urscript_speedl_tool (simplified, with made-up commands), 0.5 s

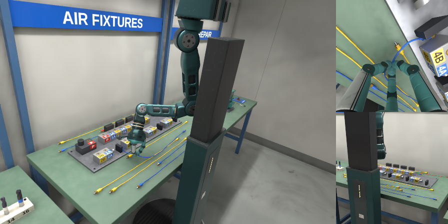R -93 687 938, 2 99 10, 18 -10 98, 0, tips 0 -10 154, 7 4 154, -6 3 154. Base. Camera 730, 5 41 91, 99 -12 0

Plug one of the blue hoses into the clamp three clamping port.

speedl(in_tool([-0.002, 0.006, -0.095, -0.02, -0.01, -0.04]), a=5)
rq_move(255)
set_thumb([0.000, 0.000, 0.000])
set_index([0.000, 0.000, 0.000])
set_middle([0.000, 0.000, 0.000])
set_base([0.000, 0.000, 0.000])
